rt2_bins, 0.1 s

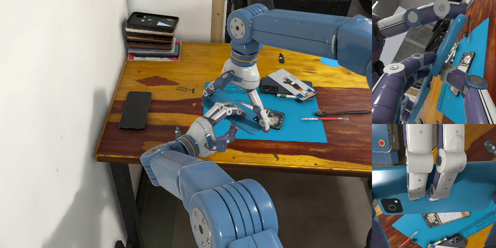R 655 -186 903, -3 10 -99, 99 10 -2, 126, tips 0 -91 135, 12 90 137, -12 89 137. L 639 -180 906, -1 -100 0, -38 0 -93, 0, tips 0 6 144, 12 -4 146, -12 -13 146. Camera 220 331 1533, 54 -45 -71, -65 -76 -1

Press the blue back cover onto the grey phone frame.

0 128 128 128 128 128 128 0 128 130 129 128 126 129 128 126 129 128 128 128 128 128 128 254 128 128 128 128 128 128 128 128 128
